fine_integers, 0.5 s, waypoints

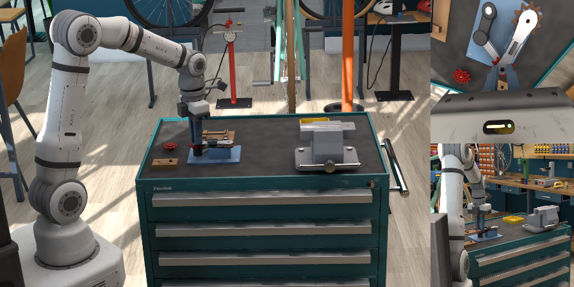R 510 8 68, 0 0 -100, -26 -97 0, 15. Base. Camera -640 -1465 856, 58 71 -40, 75 -66 -6
50953,765,6842,31123,-4063,-67,1548,0,0,0

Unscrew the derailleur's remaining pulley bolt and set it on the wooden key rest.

50975,776,6867,28598,-12908,-24,1289,29,0,0
